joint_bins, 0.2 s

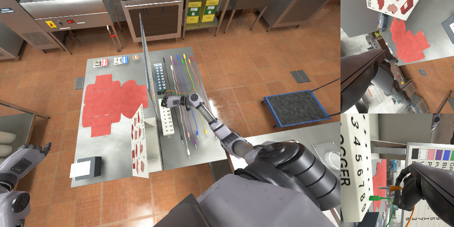R joints 2 18 93 88 -51 -130, 549 -209 117, 85 21 -49, -6 95 31, 0, tips 14 35 107, 22 56 109, 5 45 63, -12 43 56, -28 40 51. L joints 3 55 123 48 -59 -72, 546 431 353, 76 42 -49, -28 90 33, 71, tips 15 12 123, 26 -104 124, 5 -44 74, -11 -40 66, -27 -37 59. Torso joints 559. Base. Head -34 69. Camera 206 -32 843, 30 -20 -93, -57 -82 0

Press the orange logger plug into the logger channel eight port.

138 125 108 143 124 98 0 128 128 128 128 128 128 128 128 128 128 128 128 128 128 128 128 128 128 128 128 128 190 128 128 128 128 128 128 128 128 128 128 128 128 128 128 128 128 128 128 128 128 128
